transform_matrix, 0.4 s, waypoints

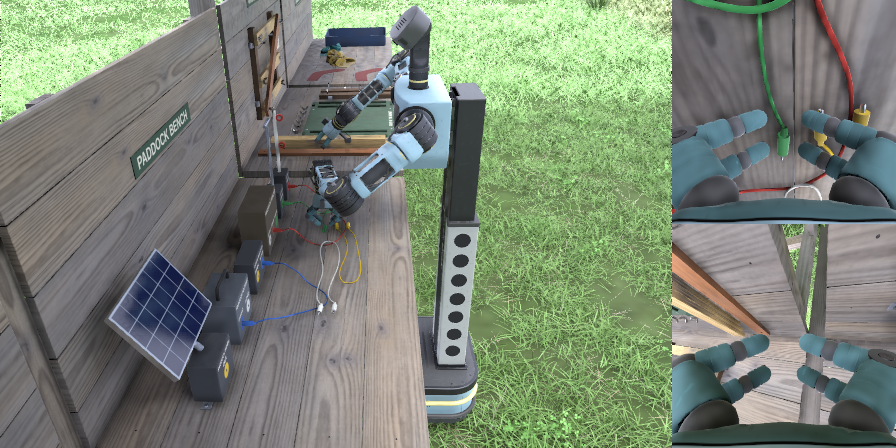R 422 -445 145, 61 -35 -71, 32 93 -18, 25, tips 19 -20 109, 19 21 109, -19 21 109, -19 -21 110. L 368 26 8, 0 0 -100, -100 7 0, 29, tips 19 23 109, 19 -23 109, -19 -22 109, -19 22 109. Base. Camera 210 1732 977, 6 -87 -49, -100 -5 -4
right matrix: -0.723 0.324 0.611 0.422 0.118 0.928 -0.353 -0.445 -0.681 -0.183 -0.709 0.145; gripper: 0.025; thumb: 0.019 -0.020 0.109; index: 0.019 0.021 0.109; middle: -0.019 0.021 0.109; ring: -0.019 -0.021 0.110
left matrix: -0.073 -0.997 -0.003 0.368 -0.997 0.073 0.003 0.026 -0.003 0.004 -1.000 0.008; gripper: 0.029; thumb: 0.019 0.023 0.109; index: 0.019 -0.023 0.109; middle: -0.019 -0.022 0.109; ring: -0.019 0.022 0.109
base: 0.000 0.000 0.000

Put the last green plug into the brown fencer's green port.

right matrix: -0.722 0.324 0.611 0.421 0.117 0.928 -0.354 -0.445 -0.682 -0.184 -0.708 0.145; ring: -0.019 -0.022 0.110
left matrix: -0.078 -0.997 0.003 0.368 -0.997 0.078 0.002 0.026 -0.003 -0.003 -1.000 -0.010
